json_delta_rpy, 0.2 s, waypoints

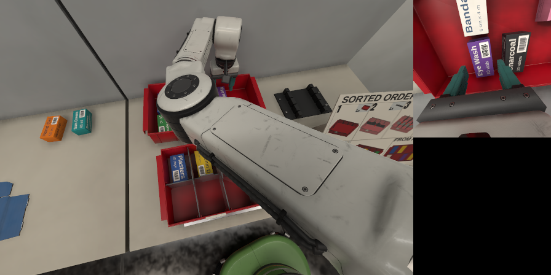R 905 -81 893, 0 0 -100, 26 97 0, 63. Base. Head -24 65. Camera 498 170 1413, 39 -17 -90, -41 -91 0

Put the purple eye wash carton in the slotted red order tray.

{"arm": {"position": {"x": 0.2, "y": 0.0, "z": -31.4}}}
